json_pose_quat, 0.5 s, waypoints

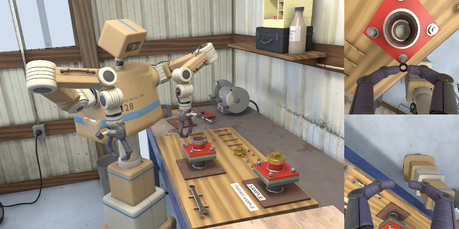R 301 -304 242, 0 1 -100, -100 0 0, 24, tips 0 -21 130, 0 20 130. L 283 138 166, -1 0 -100, 9 -100 0, 12, tips 0 18 131, 0 -11 131. Base. Camera 1109 -952 740, -61 73 -32, 78 62 -7
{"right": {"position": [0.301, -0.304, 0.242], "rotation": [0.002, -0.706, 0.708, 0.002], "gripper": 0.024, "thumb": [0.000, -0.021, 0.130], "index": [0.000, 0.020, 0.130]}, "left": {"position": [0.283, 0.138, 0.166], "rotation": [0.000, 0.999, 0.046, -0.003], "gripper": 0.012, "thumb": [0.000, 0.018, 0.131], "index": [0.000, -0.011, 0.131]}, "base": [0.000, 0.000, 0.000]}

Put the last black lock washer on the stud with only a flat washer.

{"right": {"gripper": 0.025}, "left": {"position": [0.283, 0.138, 0.143], "rotation": [0.001, 0.999, 0.046, -0.003], "gripper": 0.000, "thumb": [0.000, 0.011, 0.127], "index": [0.000, -0.001, 0.125]}}
